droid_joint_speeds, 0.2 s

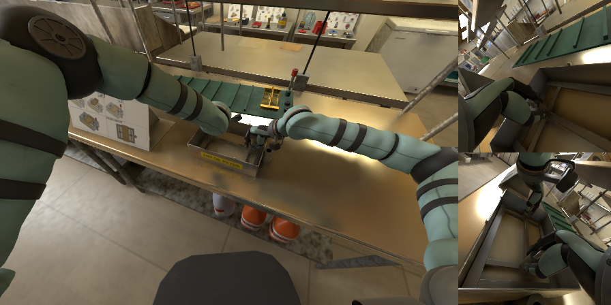R joints 63 62 -58 111 82 -55 46, 510 -117 933, -3 19 -98, 80 59 8, 12, tips 12 26 104, 20 50 105, 4 52 105. L joints 123 21 -128 87 94 -65 154, 585 34 935, 16 -9 -98, -83 -56 -8, 12, tips 12 -26 104, 20 -50 105, 5 -52 105. Torso joints 243. Base. Camera 142 -7 1362, 62 -5 -78, -7 -100 1

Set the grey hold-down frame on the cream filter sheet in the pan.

[-0.01, -0.01, -0.01, -0.02, -0.01, 0.01, -0.01, 1.00, 0.000, 0.000, 0.000, 0.000, 0.000, 0.000, 0.000, 0.000, 0.000, -0.02, -0.01, 0.00, -0.02, -0.01, 0.01, -0.01, 0.99, 0.000, 0.000, 0.000, 0.000, 0.000, 0.000, 0.000, 0.000, 0.000, 0.000, 0.000, 0.000, 0.00]
